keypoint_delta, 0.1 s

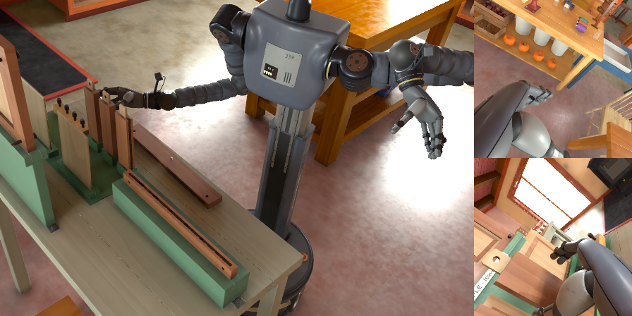R -363 1009 1429, -72 0 -70, -70 0 72, 82, tips 15 -2 124, 24 95 125, 6 95 126, -10 40 67, -21 39 59. L 489 679 903, -39 54 -74, -92 -31 25, 96, tips 15 12 123, 21 -106 124, 4 -106 125, -13 -107 122, -28 -104 102. Base. Camera 1194, 6 65 76, 100 -10 0

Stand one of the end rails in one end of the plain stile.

R499499499498501503504501497t500502500i500497500m500498500r500500500l500500500 L500500500
